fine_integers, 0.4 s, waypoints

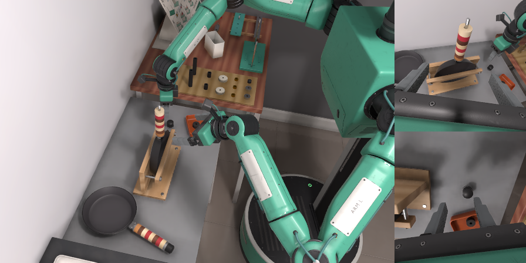R 671 -196 120, 0 0 -100, 3 -100 0, 48. L 601 81 312, 66 -49 -57, -60 -80 1, 110. Base. Camera 660 837 1145, -8 -66 -74, -100 5 6
67111,-19552,11997,-31403,-441,45,4842,60102,8101,31218,24201,-7965,12606,10981,0,0,0

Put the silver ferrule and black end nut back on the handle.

65495,-21227,4901,-31343,-1838,-42,4842,60104,8102,31215,24203,-7974,12593,11000,7,-6,-3
